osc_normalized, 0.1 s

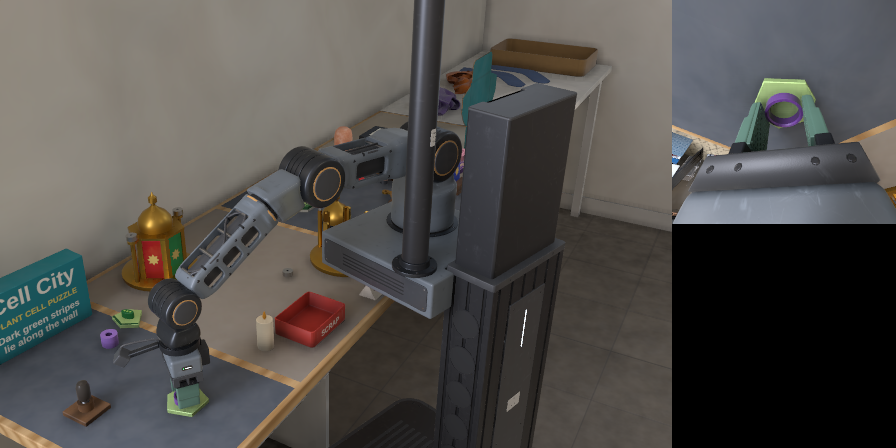R 94 615 828, 0 0 -100, 94 -34 0, 43. Base. Camera -849 1144 1693, 64 -62 -45, -69 -72 0

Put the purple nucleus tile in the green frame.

[0.000, 0.000, 0.000, 0.000, 0.000, 0.000, 0.29, 0.000, 0.000, 0.000]
